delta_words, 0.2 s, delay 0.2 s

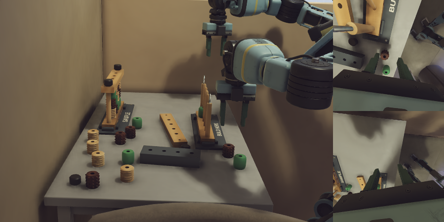R 207 282 1633, -1 100 0, 95 1 30, 50. L 210 401 1138, 0 100 0, 100 0 -1, 50. Base. Camera 504, 1 31 95, 100 -3 0

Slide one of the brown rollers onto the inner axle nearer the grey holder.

R right 0 L left 9 down 38 near 25 tipaway 0 B500500500
